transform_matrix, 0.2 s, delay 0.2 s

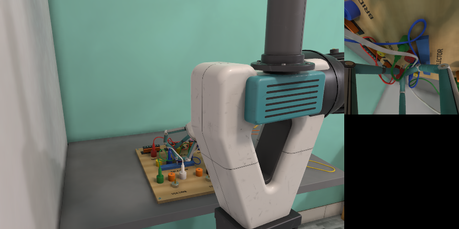R 561 -75 42, 56 42 -71, -60 80 0, 5, tips 0 -12 165, 4 5 165, -5 6 165. Base. Camera -316 320 516, 86 -40 -31, -43 -90 -1
matrix: -0.567 -0.602 0.562 0.561 -0.428 0.798 0.424 -0.075 -0.704 0.000 -0.710 0.042; gripper: 0.005; thumb: 0.000 -0.012 0.165; index: 0.004 0.005 0.165; middle: -0.005 0.006 0.165
base: 0.000 0.000 0.000

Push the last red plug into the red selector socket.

matrix: -0.567 -0.602 0.562 0.560 -0.428 0.798 0.424 -0.074 -0.704 0.000 -0.710 0.036; gripper: 0.003; thumb: 0.000 0.003 0.157; index: -0.010 -0.006 0.155; middle: 0.008 -0.005 0.155
